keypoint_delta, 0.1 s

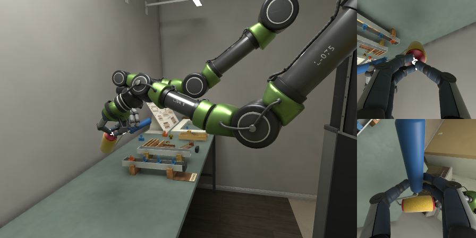R -206 231 871, 37 69 -62, 45 -72 -53, 22, tips 0 -21 144, 12 18 146, -12 18 146. L -257 207 734, -42 73 54, -84 -9 -53, 0, tips 0 5 141, 12 -13 146, -12 -7 144. Base. Camera 507, -1 23 97, 100 4 0

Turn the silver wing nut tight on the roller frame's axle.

R492496498514490498501512514t500531484i500474488m500474488 L501500501492493502502501500t500503500i500497499m500498500 B500500500
